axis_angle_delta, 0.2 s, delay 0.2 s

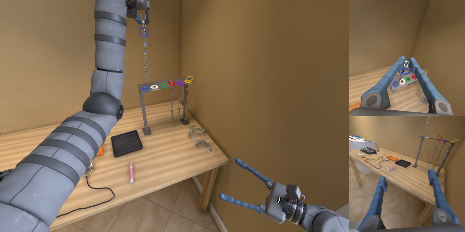R 430 -121 219, 45 88 -13, 86 -39 33, 124. L 777 281 669, 90 9 -42, 10 -99 0, 11. Camera 106 17 702, 79 16 -59, 20 -98 0

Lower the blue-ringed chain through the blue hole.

right position: 0.0 0.0 0.0
left position: 1.3 3.5 -1.2; rotation: 0.18 -0.98 0.12 0.6; gripper: 0.0
